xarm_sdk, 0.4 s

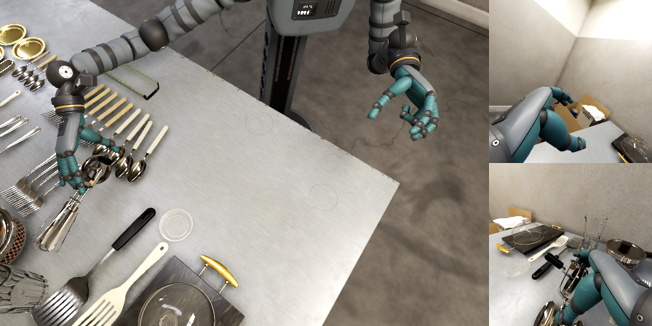R 416 -573 876, 40 43 -81, 86 -49 16, 96, tips 10 -14 121, 23 120 118, 3 106 126, -13 104 122, -34 117 93. L 473 70 1018, 63 -70 -33, -78 -55 -30, 76, tips 15 0 124, 24 -89 125, 6 -93 125, -10 -40 66, -21 -39 59. Camera 780 -293 1525, -45 8 -89, 15 99 2
right.set_servo_cartesian([415.7, -573.1, 876.3, 168.8, -34.0, 66.4])
right.set_gripper_position(850)
right.move_thumb(10.2, -13.6, 120.7)
right.move_index(23.1, 119.8, 117.7)
right.move_middle(2.6, 106.2, 125.9)
right.move_ring(-13.1, 103.6, 121.9)
right.move_little(-34.0, 116.7, 92.9)
left.set_servo_cartesian([472.8, 69.8, 1017.5, -137.5, -63.6, -93.9])
left.set_gripper_position(670)
left.move_thumb(15.2, -0.3, 124.4)
left.move_index(23.9, -89.0, 125.2)
left.move_middle(5.8, -92.9, 125.3)
left.move_ring(-10.2, -39.9, 66.3)
left.move_little(-21.5, -39.0, 59.5)

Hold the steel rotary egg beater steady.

right.set_servo_cartesian([418.8, -528.7, 939.1, 181.9, -40.4, 51.6])
right.move_thumb(8.2, 0.8, 123.9)
right.move_index(23.1, 119.8, 117.6)
right.move_middle(4.4, 96.4, 127.6)
right.move_ring(-12.9, 94.2, 123.7)
right.move_little(-34.2, 117.5, 92.1)
left.set_servo_cartesian([487.3, 64.5, 1031.3, -153.9, -61.8, -83.2])
left.set_gripper_position(366)
left.move_thumb(15.2, -19.3, 124.3)
left.move_index(23.6, -75.8, 125.4)
left.move_middle(5.8, -73.0, 125.3)
left.move_ring(-10.4, -40.0, 66.5)
left.move_little(-21.2, -39.0, 59.3)
